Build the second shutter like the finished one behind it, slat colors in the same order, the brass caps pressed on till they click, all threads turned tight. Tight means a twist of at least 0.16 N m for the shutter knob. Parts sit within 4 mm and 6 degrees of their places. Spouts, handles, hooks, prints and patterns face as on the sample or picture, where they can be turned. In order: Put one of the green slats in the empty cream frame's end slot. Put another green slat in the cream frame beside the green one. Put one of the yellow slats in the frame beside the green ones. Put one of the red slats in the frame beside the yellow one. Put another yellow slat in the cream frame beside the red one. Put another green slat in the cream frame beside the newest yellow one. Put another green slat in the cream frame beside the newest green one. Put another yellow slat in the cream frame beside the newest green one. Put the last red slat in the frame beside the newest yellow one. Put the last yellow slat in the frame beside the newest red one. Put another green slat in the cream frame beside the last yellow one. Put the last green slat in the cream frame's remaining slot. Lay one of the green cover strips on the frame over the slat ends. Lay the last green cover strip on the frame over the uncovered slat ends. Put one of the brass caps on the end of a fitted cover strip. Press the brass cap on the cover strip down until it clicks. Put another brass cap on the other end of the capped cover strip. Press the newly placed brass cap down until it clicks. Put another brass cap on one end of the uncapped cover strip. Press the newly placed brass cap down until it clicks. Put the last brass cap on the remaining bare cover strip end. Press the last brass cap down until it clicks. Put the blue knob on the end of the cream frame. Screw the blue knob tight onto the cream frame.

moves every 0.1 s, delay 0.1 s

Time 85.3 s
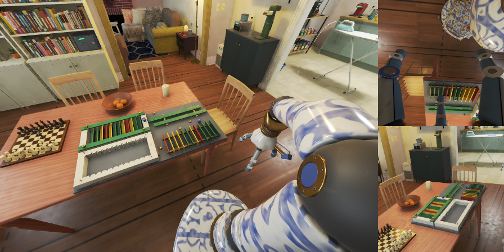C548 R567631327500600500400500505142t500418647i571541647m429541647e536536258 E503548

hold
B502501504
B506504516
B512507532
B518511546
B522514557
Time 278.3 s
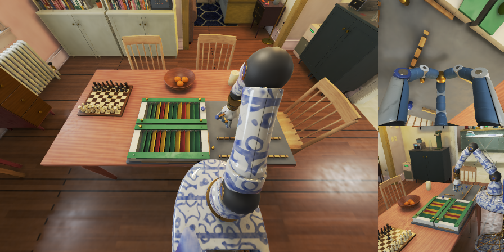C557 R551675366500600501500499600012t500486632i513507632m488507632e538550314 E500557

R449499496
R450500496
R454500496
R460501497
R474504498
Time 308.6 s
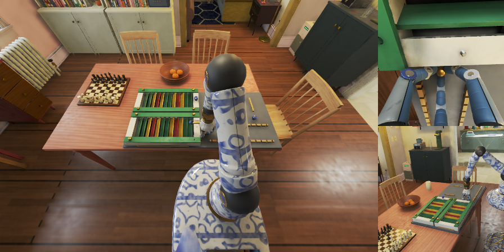C557 R523692357499600501553500585016t500483646i514508646m487507646e519557319 E500557

Rt500498500i502501500m498501500
Rt500498500
Rm497502500
Rt500502500i498499500m501500500
Rt500504500i496498500m503498500
Rm503498501
Rt500504500i496498500m503498501
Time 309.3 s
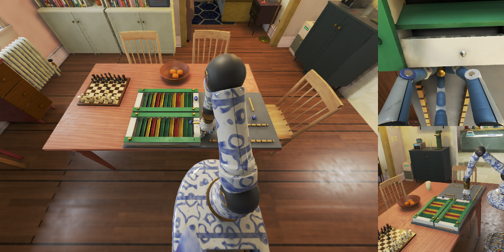C557 R523693357499600501553500585018t500483646i515509647m486508646e519557320 E500557

Rt500500501i499499499m499500500
Rt500505498i492495496m507496496
Rt500511494i485491491m514492491
Rt500515491i481489488m518490488
Rt500514492m517490489
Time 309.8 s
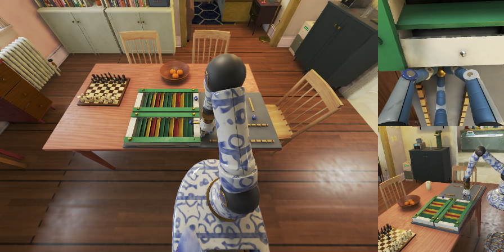C557 R523693357499600501553500585013t500485646i513507646m488507646e519557320 E500557

hold
Rm516490490
hold
hold
R500493500
R500485500
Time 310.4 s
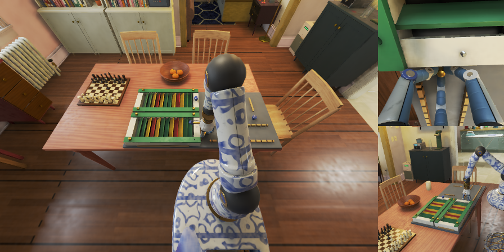C557 R523692357499600501553500585012t500486646i513507646m489507645e519557320 E500557

R500473499
R499464499
R495462495500495500500
R489466490499490499500
R484477486499486499500
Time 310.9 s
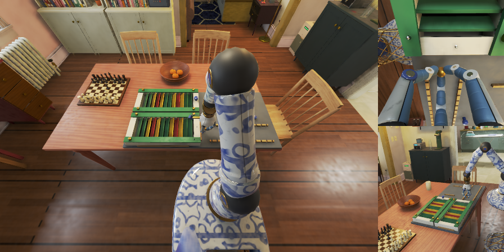C557 R521676355499600501549499587012t500486646i513507646m489507645e519548309 E500557

R481490483500483500500
R479497482500481500500
R479499482499481500500
R479500482499481500500
R481501483500482500500
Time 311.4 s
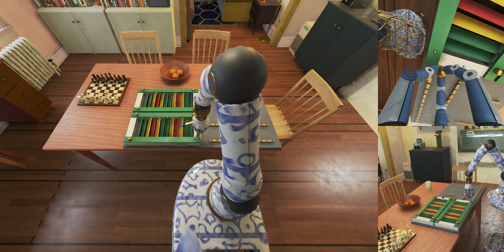C557 R511671346500600501518499598012t500486646i513507646m489507645e518543299 E500557

R486504487500487500500
R491506492499492500500
R496504496
hold
R500500500
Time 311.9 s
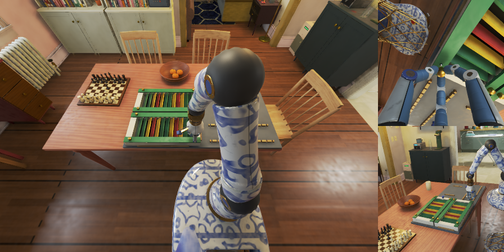C557 R505673341500600500500500600012t500486646i513507646m489507645e516543297 E500557

hold
R500500500
hold
R500502500
R501507500501500500500
R501510500
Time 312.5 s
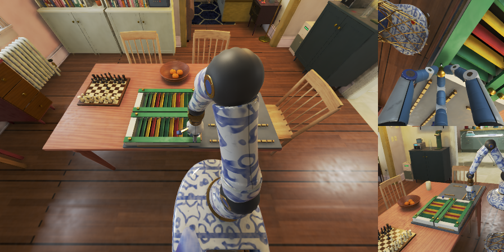C557 R505674341500600500500500600012t500486646i513507646m489507645e516543298 E500557

R500510500
R500508500
R500507500
R500506500
R500506500
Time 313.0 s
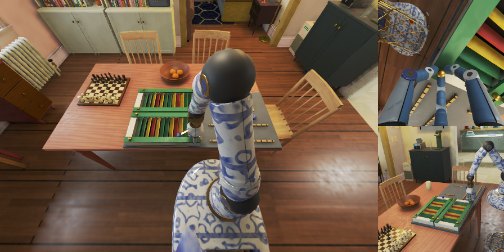C557 R505679341500600501500499600012t500486645i513507646m489507645e515545302 E500557

R500505500
hold
hold
R500500500t500510495i486492492m512492493
R500499500t500503499i495497498m504497498
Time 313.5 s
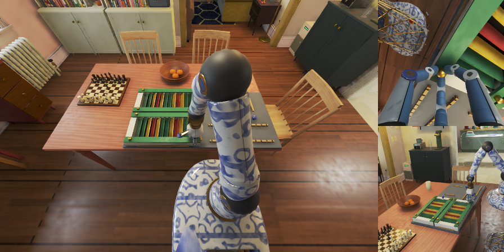C557 R505681341500600501500499600011t500486645i512507646m489507645e514546303 E500557

Rt500499500i501500500m499500500
Rt500499500i501501500m499501500
R500499500t500499500i501501500m499501500
R500498500t500498499i502501499m499501499
R500493500t500495500i504502500m495503500
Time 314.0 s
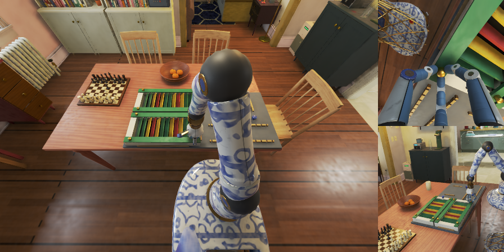C557 R505680341500600501500499600016t500483646i514508646m487508646e514546303 E500557

R500489499t500495500i505502500
R500493499t500496501m495503501
R500498500
hold
Ri500501500
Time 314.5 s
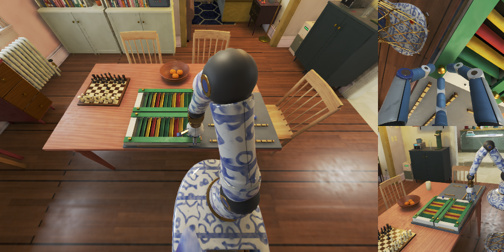C557 R505677341500600501500499600028t500478646i519511646m481511646e515544300 E500557

R500499500t500503500i498499500m501499500
R500497500t500505500i496498500m503498500
R500495500t500505500
R500496500t500505500i496498500m503498500
R500497500t500505500i496498500m504498500
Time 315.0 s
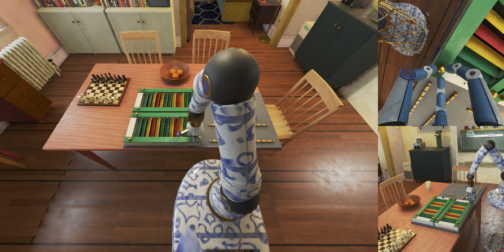C557 R505676341500600501500499600021t500483647i516509646m483510646e515544299 E500557

Rt500505500i496498500
Rt500505500i496498500m504498500
Rt500505500i496498500m504498500
R500501500t500505500i496498500m504498500
R500502500t500505500i496498500m504498500
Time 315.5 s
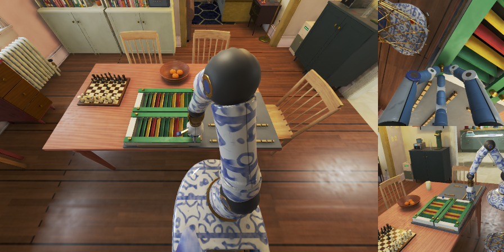C557 R505675341500600501500499600007t500490647i511506647m489507646e516543299 E500557

R500503500t500505500i496497500m504497500
R500505500i496497500m504497500
R500506500i495497500m504497500
R500507500i498498499m502499499
R501510500t500512493i485491490m514492491
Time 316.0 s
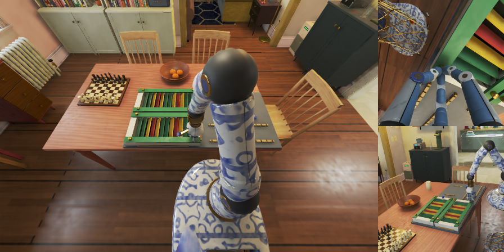C557 R505677341500600501500499600001t500494648i508505648m491505648e515544300 E500557

Rt500522486i474485479m526485480
R500509500t500529480i466480469m533481470
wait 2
R500512500
R500515500
hold
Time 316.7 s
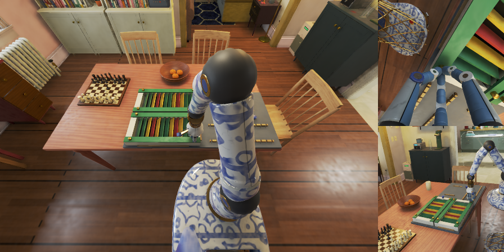C557 R504677342499600501500499600001t500494647i508505648m491505647e515545301 E500557

hold
R500509500t500528480i467480469
R500503500t500517487i477486480m523486481
R500496500t500494497i499498494m502499494
R502489501500499500500t500480500i515508499m486508499
R510480503500495500500t500481501i519511501m482511501
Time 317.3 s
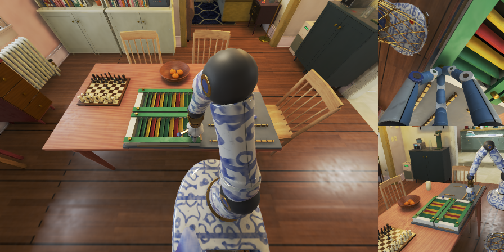C558 R505677341500600501500499600000t500494645i506504645m493504645e515544299 E500557

R519478508500490500500t500483502m484509503
R528486512500486500500i508505501
R533496515499483500500
R536501516499482500500t500499500
R536502516500481500500
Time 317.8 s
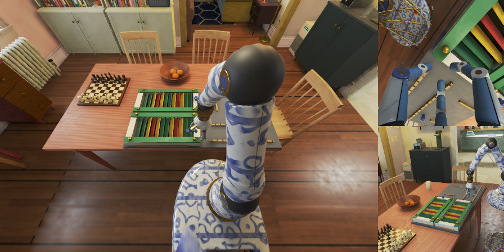C557 R516669346499600501480499598041t500471647i525515646m475514646e524541297 E500557

R536501515501481500500
R535501516501482500500
R536501515500482499500
R536501516500481499500
R536501516500481499500
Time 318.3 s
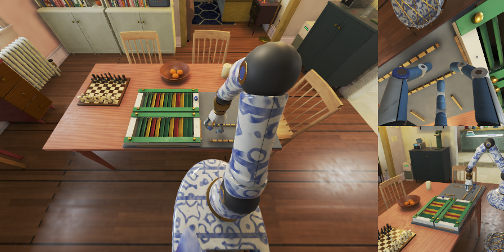C557 R536670354499600500448499585042t500471647i525515646m475514646e534543304 E500557

R535501515500482500500
R536501516501482500500
R536501516501482500500e516508510
R536501516500482499500e516509510
R535501515500481499500
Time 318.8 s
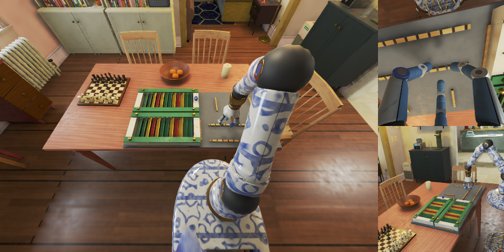C557 R556670363499600500422499562042t500471647i525515646m475514646e545548309 E500557

R536501515501481500500
R536501516501482500500
R536501516500482499500
R535501516500481499500
R536501516501482500500
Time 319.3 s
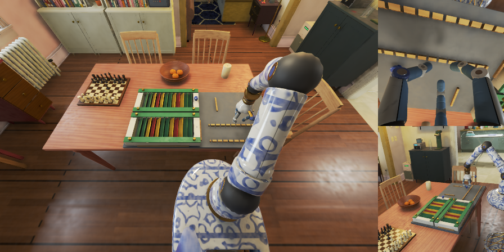C557 R575671372499600500405499531042t500471647i525515646m475514646e557554314 E500557

R536501516501482500500
R536501515501482500500
R535501515501482500500
R535502516500481499500
R535505516500482499500
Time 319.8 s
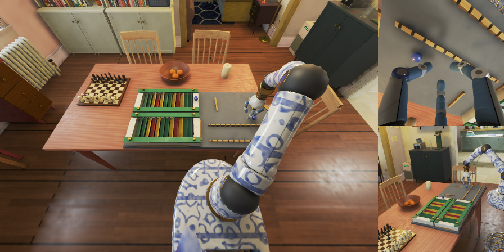C557 R595671380499600500400499497042t500471647i525515646m475514646e570563318 E500557

R530515513501485500500
R524523510501488500500
R513523506501493499500
R504517502
R501508500
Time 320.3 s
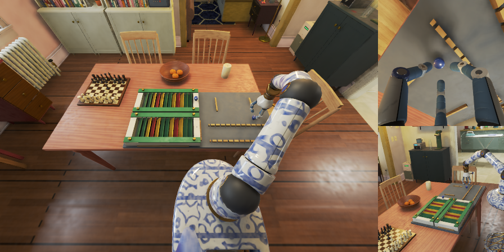C558 R609680386499600500404499472042t500471647i525515646m475514646e579577322 E500557

R500502500500500500500
hold
hold
R500505500
R501510501
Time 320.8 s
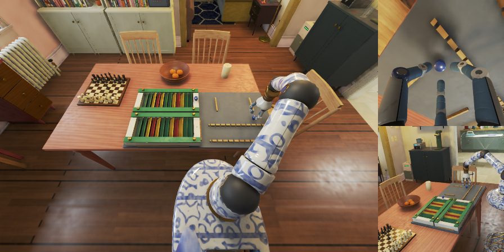C557 R609682387499600500404499471042t500471647i525515646m475514646e579578323 E500557

R501512502
R501513501501500499500
R500513500
R500510500
hold
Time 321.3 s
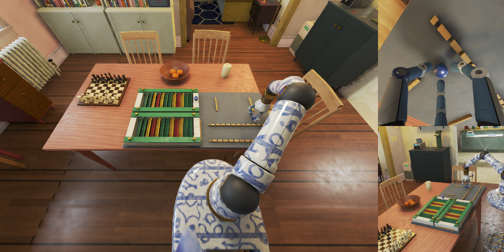C557 R610688387500600501404500471042t500471647i525515646m475514646e580582325 E500557

hold
hold
Rt500505500i496498500m504498500
hold
Rt500505500i496498500m504498500
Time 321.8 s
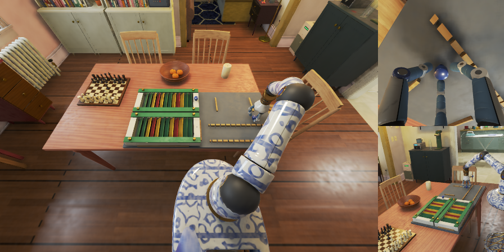C557 R610689387500600501404500471038t500474647i524514646m477513646e580583325 E500557

Rt500505500i496497500m504498500
Rt500505500i496497500m504498500
Rt500505500i496497500m504498500
Rt500501500i496498500m504498500
Rt500505498i495497498m505497498
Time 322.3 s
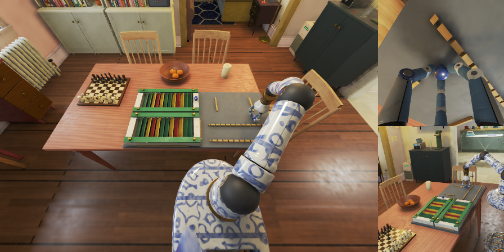C557 R610689387500600501404500471026t500479647i519511647m482511647e580583325 E500557

Rt500512494i486492492m514492492
Rt500519490i478487486m522487486
R500497500500498500500t500520490i477487486m523487486
R500491500500494500500t500519490m522487486
R500483500500490500500
R500475500500485500500
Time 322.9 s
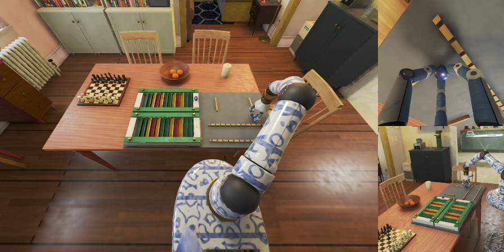C557 R610687387500600501406500466023t500481646i517510646m483510646e580582324 E500557

R499472499500482500500t500518491i478486486
R496471499500482500500
R488475497499483500500
R475482495499483501500
R463489492500484501500
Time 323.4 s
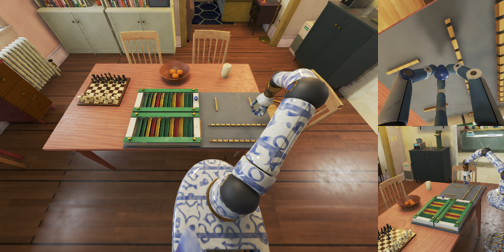C557 R606673386500600501422501438023t500481646i517510646m483510646e579573320 E500557

R454495489500485500500
R449498488500486500500
R448499488499487501500e478480495
R448498488499486501500
R447498488500486500500
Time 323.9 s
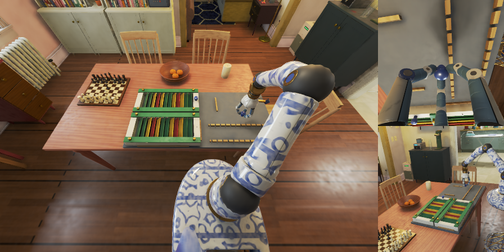C557 R580671380500600501442500419023t500481646i517510646m483510646e570561315 E500557

R448499488500486500500
R449499488499486501500
R448499488499486501500
R448498488500486500500
R447498488500486500500
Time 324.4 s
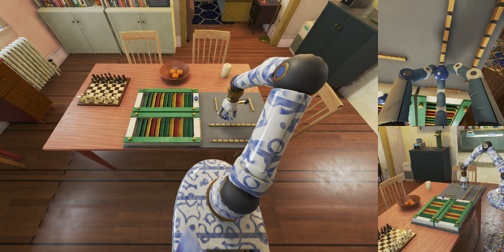C557 R551670374500600500466500406023t500481646i517510646m483510646e559554313 E500557

R448499488499487501500
R448499488499487501500
R448498488500486500500
R450499488500486500500
R454499490500487501500
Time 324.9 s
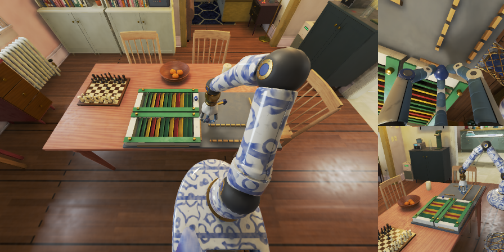C557 R523670367501600500491501400023t500481646i517510646m483510646e547551313 E500557

R465502492500489501500
R481506495500491501500
R492507498499493501500
R498504500
hold
